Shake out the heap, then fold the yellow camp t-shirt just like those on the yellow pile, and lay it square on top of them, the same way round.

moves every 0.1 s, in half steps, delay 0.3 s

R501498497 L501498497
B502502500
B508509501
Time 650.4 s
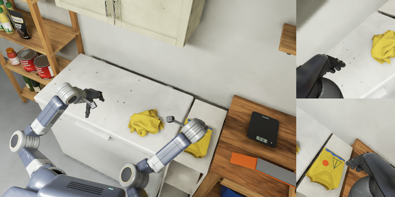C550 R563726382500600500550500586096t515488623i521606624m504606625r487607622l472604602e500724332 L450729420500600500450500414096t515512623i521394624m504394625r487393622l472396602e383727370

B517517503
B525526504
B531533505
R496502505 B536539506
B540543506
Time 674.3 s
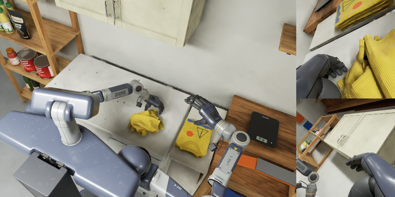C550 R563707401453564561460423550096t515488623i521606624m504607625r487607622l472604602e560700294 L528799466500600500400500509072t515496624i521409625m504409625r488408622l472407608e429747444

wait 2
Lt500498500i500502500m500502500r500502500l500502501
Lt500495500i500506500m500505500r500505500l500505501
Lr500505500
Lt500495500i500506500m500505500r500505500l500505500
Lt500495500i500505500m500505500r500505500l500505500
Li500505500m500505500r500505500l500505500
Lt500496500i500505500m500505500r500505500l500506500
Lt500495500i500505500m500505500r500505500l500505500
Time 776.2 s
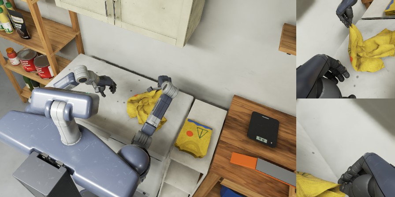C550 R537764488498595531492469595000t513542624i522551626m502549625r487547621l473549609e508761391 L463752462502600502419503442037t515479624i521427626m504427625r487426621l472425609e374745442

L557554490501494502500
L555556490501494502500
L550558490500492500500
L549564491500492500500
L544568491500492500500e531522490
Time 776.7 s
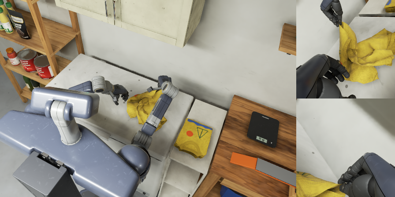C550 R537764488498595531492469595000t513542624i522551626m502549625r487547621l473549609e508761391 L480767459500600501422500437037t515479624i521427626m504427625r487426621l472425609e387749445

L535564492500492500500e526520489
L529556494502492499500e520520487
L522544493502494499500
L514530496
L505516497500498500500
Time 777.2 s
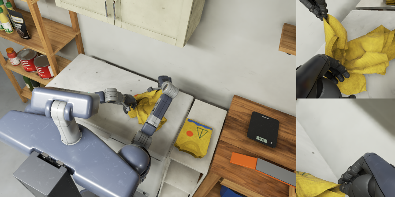C550 R537764488497595531492469595000t513542624i522551626m502549625r487547621l473549609e508761391 L492785458500600500427500431037t515479624i521427626m504427625r487426621l472425609e396755443

hold
L499498498
hold
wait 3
L498498501
hold
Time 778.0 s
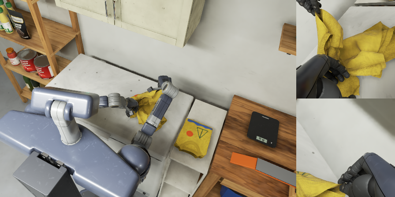C550 R537765488497595531492469595000t513542624i522551626m502549625r487547621l473549609e508761391 L494791457500600500429500430037t515479624i521427626m504427625r487426621l472425609e399758441

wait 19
L504508500
L509518499
L508524497
L505524497
L502524499
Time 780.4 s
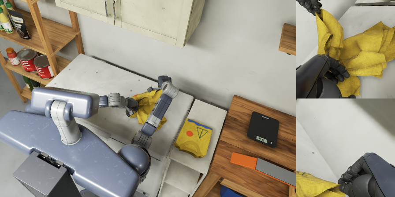C550 R537764488497595531492469595000t513542624i522551626m502549625r487547621l473549609e508761391 L495791458500600500429500430037t515479624i521427626m504427625r487426621l472425609e399758441

L499522498
L499514498
hold
hold
Lm500499501
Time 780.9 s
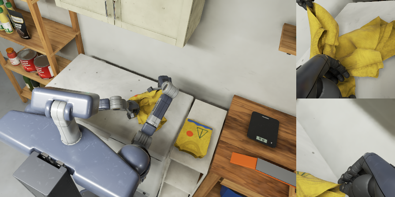C550 R537764488497595531492469595000t513542624i522551626m502549625r487547621l473549609e508761391 L496798458500600500429500430037t515479624i521427626m504427625r487426621l472425609e399761438

hold
Lt500496500i500505500m500503501r500504500l500505500
Lt500495500i500506500m500505500r500505500l500506500
Lt500495500i500506500m500505500
Lt500495500i500506500m500505500r500505500l500505500
L498502497t500496500i500506500m500505500r500505500l500505500
Lt500496500i500506500m500505500l500505500
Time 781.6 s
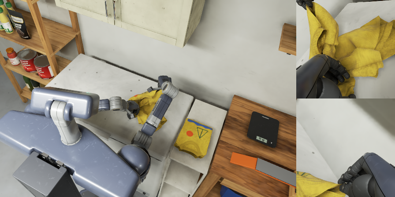C550 R537764488497595531492469595000t513542624i522551626m502549625r487547621l473549609e508761391 L496798458500600501429501430031t515476624i521430626m504430625r488429621l472428609e399761438

Lt500496500i500507500m500505500r500505500l500505500
Lt500496500i500507500m500504501r500505500l500505500
Lt500495500i500507499m500504500r500505500l500505500
Lt500495500i500507499m500505500r500505500l500505500
Lt500495500i500507500m500505500r500505500l500505500
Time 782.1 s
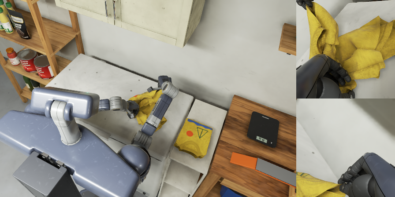C550 R537764488497595531492469595000t513542624i522551626m502549625r487547621l473549609e508761391 L496798458500600501429501430017t515470625i521438626m504438625r488436621l472436609e399761438

Lt500495500m500504500r500505500l501505500
L498502497t500494500i500507499m500504501r500505500l501505500
L498504497t500493499i500506498m500505500r500505500l500505500
Lt500492499m500505500r500505500l500505500
Lt500496499i500503499r500505500l500505500
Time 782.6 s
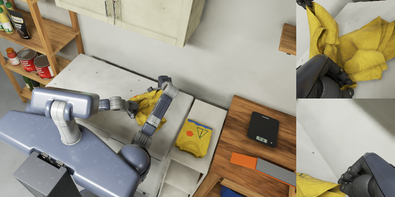C550 R537764488497595531492469595000t513542624i522551626m502549625r487547621l473549609e508761391 L496798458500600500429500430004t515465625i521447626m504444625r487444622l472443609e399761438

L499502498t501484495i499509497m500503498r500505500
Lt502472489i498515494m501506497
Lt504463483i497520491m501508496
L498502497i498520491m501508496
hold
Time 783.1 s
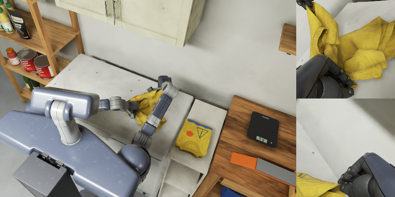C550 R537764488497595531492469595000t513542624i522551626m502549625r487547621l473549609e508761391 L496798458500600501429500430001t515464626i522448626m504448626r487451622l472451609e399761438

L499504498
hold
hold
hold
hold
hold
L500502496
hold
hold
L499502498
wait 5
R501492494 L496496498
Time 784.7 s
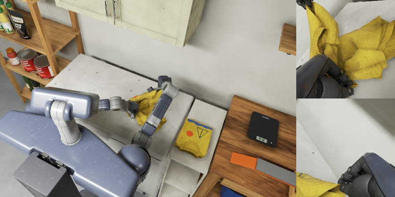C550 R537764488497595531492469595000t513542624i522551626m502549625r487547621l473549609e508761391 L496798458500600500429500430000t515463626i521449626m505448625r487453622l472451609e399761438

R503486489 L492486498501498497500
R502476485502500499500 L487472501
R502470480503500501500 L482462502502500499500
R504466476503500501500 L480456503503500498500
R503464475 L479454504
R502462473503500501500 L480452505502500496500e487484513
R502462473 L480452505e485482514
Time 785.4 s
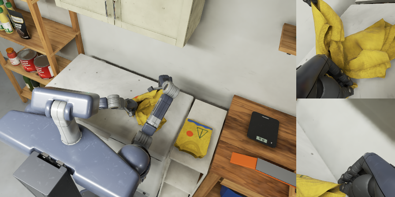C550 R537760486498595532492468594000t513542624i522551626m502549625r487547621l473549609e508761391 L493793458501600501429502429000t515463626i521449626m505448625r487453622l472451609e397761439

R501460471503500501500 L478450507503500498500e485484510
R500456469504500500500 L478446507506502494500e484484508
R499456465504500500500 L475442509506502494500
R498452463506500501500 L473438510507502493500
R497450462506502501500 L471436511507502493500
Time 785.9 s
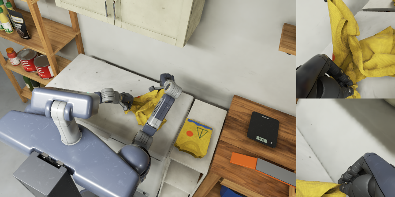C550 R538750479497594534492466594000t513542624i522551626m502549625r487547621l473549609e509760391 L488780460504600504430506429000t515463626i521449626m505448625r487453622l472451609e393757441

R497448457504502500500 L470436512507502493500
R496446455504500500500 L469434510507502493500e474476507
R496444455506500501500 L468430513507502493500e473472510
R496444455506502501500 L468430513506502491500e476472508
R496444455506502501500 L471430511506502491500
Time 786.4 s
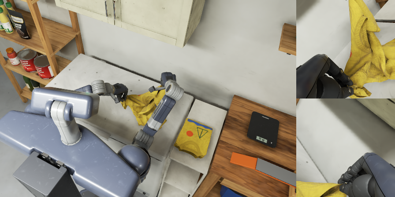C550 R538737469498592539494461592000t513542624i522551626m502549625r487547621l473549609e510759392 L481763464511599510429515431000t515463626i521449626m505448625r487453622l472451609e386753442

R494444457506500501500 L473430510507502493500
R494446459506500501500 L473432510507502493500
R495448461504500500500 L476434508507502493500
R494448464504502500500 L478436507507502493500
R494450464506502501500 L480436505507502493500e486472508
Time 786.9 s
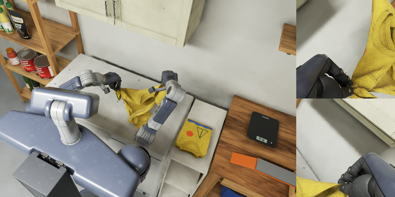C550 R536721458497590544495456590000t513542624i522550626m502549625r487547621l473549609e512754395 L473744468519597517429525434000t515463626i521448626m505448625r487453622l472451609e380746445

R493452466506502501500 L482438502507502493500e489470509
R494452468504504500500 L484440501506502491500e490474506
R494452468504504500500 L483440503506500491500
R494452468506504501500e518468510 L483440503506500491500
R494452471507504500500e554478492 L484440501506502494500
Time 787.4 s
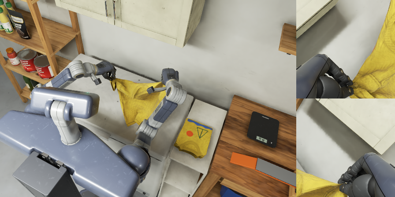C550 R534707449498587549496451587000t513542624i522550626m502549625r487547621l473549609e515747400 L467726470526594523430535438000t515463626i521448626m505448625r487453622l472451609e376739447

R494454471e581482478 L486442500507502493500
R495456470504502500500e580478476 L487442498506502491500
R494454471506504501500e567472479 L489442497506502491500
R493456474506504501500e557468481 L487444498507500493500
R492460476506502501500e546470483 L489448497507500493500
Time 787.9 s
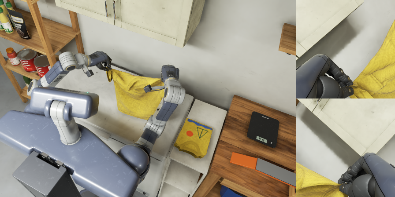C550 R533695441500585553499447585000t513542624i522550626m502549625r487547621l473549609e526739399 L463710472533590528432543441000t515463626i521448626m505448625r487453622l472451609e374732448

R495466480e535476488 L491456496506502494500
R495474484503502501500e526478489 L493468497504502495500
R497482488e516486492 L496478498502500496500
R499490494503500501500 L499488498
hold
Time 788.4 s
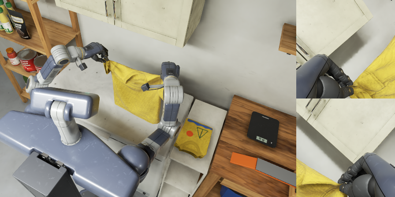C550 R531683435502583556502444583000t513542624i522551626m502549625r487547621l473549609e541730395 L460696472539586533435551445000t515463626i521448626m505448625r487453622l472451609e373725450

R501500497
hold
hold
hold
L500500496
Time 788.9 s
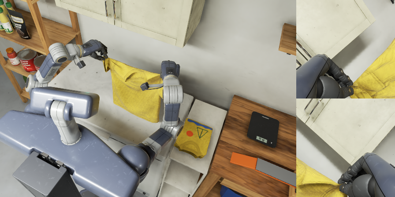C550 R531681434502582557503443582000t513542624i522551626m502549625r487547621l473549609e542728394 L460693472541585534435553445000t515463626i521448626m505448625r487453622l472451609e373724450

hold
hold
L500498496
hold
hold
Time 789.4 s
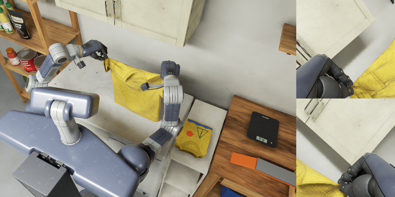C550 R531681434502582557503443582000t513542624i522551626m502549625r487547621l473549609e543728394 L460693472541585534435553445000t515463626i521448626m505448625r487453622l472451609e373724450

hold
hold
hold
hold
hold
